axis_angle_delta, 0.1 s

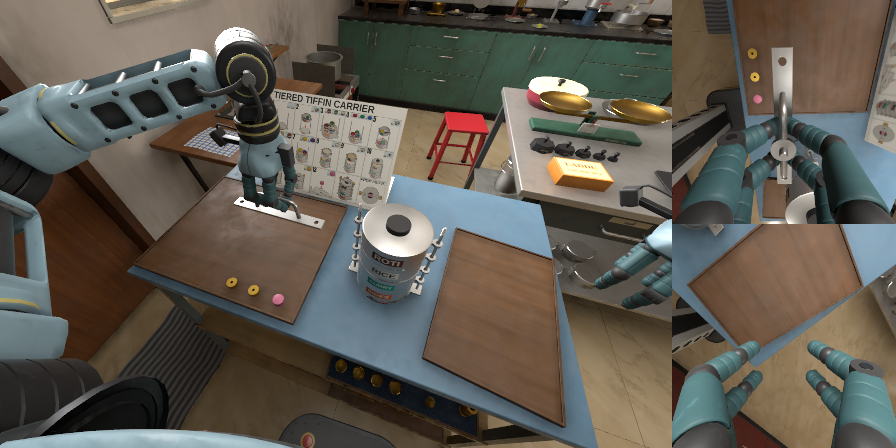R 439 -351 232, 0 0 -100, 74 -67 0, 48, tips 19 -32 131, 19 32 131, -19 33 131, -19 -32 131. L 434 223 256, 0 1 -100, 99 -10 0, 0, tips 19 3 130, 19 -5 131, -19 -4 131, -19 4 131. Base. Head 16 48. Camera 129 21 582, 64 18 -75, 27 -96 0

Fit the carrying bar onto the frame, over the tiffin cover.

right position: 0.0 0.0 0.0; gripper: 4.9; thumb: 0.0 0.0 0.0; index: 0.0 0.0 0.0; middle: 0.0 0.1 0.0; ring: 0.0 0.0 0.0
left position: 1.4 -6.9 2.9; rotation: -0.75 -0.16 -0.64 0.7; thumb: 0.0 -0.8 -0.4; index: 0.0 1.3 -0.6; middle: 0.0 1.6 -0.8; ring: 0.0 -1.5 -0.8
base: 0.0 0.0 0.0
